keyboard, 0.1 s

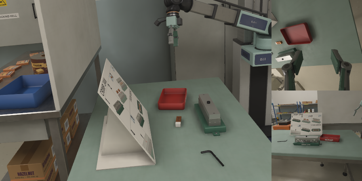R 169 322 1587, -7 92 -38, 41 37 83, 62. Base. Camera 557, -3 34 94, 100 9 0

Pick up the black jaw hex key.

> d5 f4 s26 i1 q7 j3 x7
